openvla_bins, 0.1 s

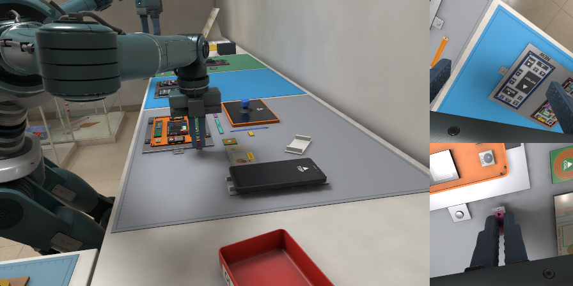R -39 -4 718, 5 90 43, 99 -10 9, 8. L -208 -347 1015, 6 91 42, -46 -35 81, 110. Base. Camera 1179, -6 -91 -42

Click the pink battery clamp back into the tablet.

118 119 136 127 128 128 0 128 128 128 128 128 128 255 128 128 128
